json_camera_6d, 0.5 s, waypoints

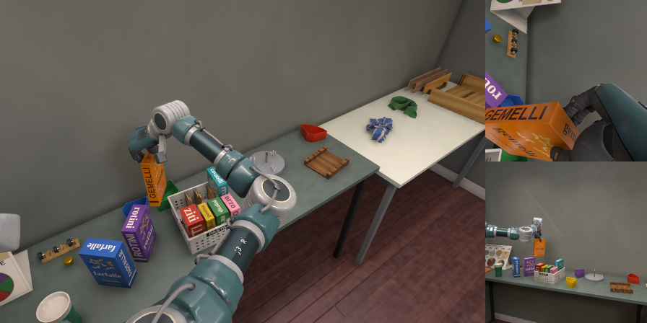R -281 -10 895, -1 45 89, -100 -2 0, 24, tips 15 25 124, 24 63 126, 6 64 125, -10 42 56, -22 42 51. Base. Camera 921, -1 -76 -65
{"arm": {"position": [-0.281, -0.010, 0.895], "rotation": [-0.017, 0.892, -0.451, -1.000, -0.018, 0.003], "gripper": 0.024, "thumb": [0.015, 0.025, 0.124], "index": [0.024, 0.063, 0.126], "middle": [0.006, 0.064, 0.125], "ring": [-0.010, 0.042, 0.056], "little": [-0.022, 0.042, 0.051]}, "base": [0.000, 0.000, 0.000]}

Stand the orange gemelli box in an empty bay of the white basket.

{"arm": {"position": [-0.177, -0.018, 0.966], "rotation": [0.410, 0.866, -0.286, -0.883, 0.298, -0.363], "gripper": 0.009, "thumb": [0.016, 0.043, 0.119], "index": [0.022, 0.052, 0.122], "middle": [0.005, 0.056, 0.122], "ring": [-0.011, 0.043, 0.056], "little": [-0.021, 0.042, 0.051]}, "base": [0.000, 0.000, 0.000]}
